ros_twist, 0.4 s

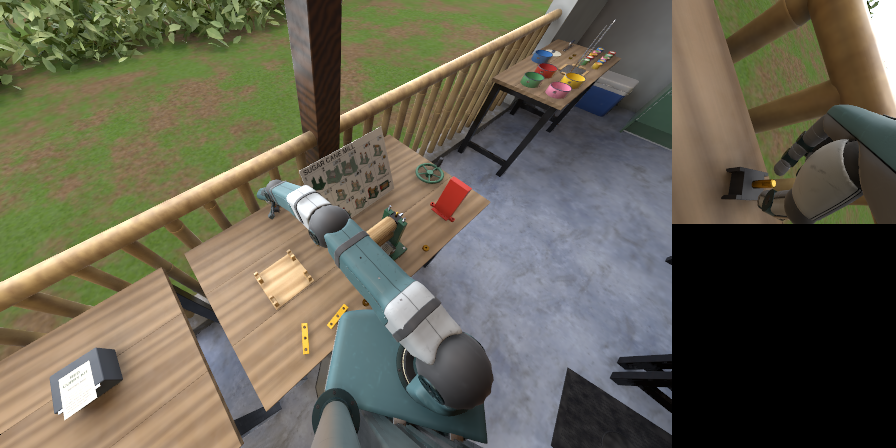R 569 596 814, 34 -10 -94, 26 97 0, 10, tips 16 29 124, 16 64 125, 6 43 74. Base. Head 12 57. Camera 8 188 1628, 53 12 -84, 22 -98 0

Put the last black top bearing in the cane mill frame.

twist: {linear: {x: 0.000, y: -0.001, z: -0.012}, angular: {x: 0.00, y: 0.00, z: 0.00}}
gripper: {position: 0.010}
thumb: {thumb_x: 0.000, thumb_y: 0.000, thumb_z: 0.000}
index: {index_x: 0.000, index_y: 0.000, index_z: 0.000}
middle: {middle_x: 0.000, middle_y: 0.000, middle_z: 0.000}
cmd_vel: {linear: {x: 0.000, y: 0.000}, angular: {z: 0.000}}
head: {pan: 0.00, tilt: 0.00}
